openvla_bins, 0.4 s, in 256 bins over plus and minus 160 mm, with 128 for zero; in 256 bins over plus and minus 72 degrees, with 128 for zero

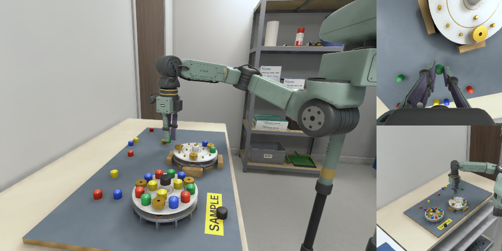R -72 38 727, -3 96 29, -40 25 -88, 17. Base. Camera 315, 2 -96 -28

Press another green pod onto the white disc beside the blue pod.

189 115 97 128 119 125 0 128 128 128
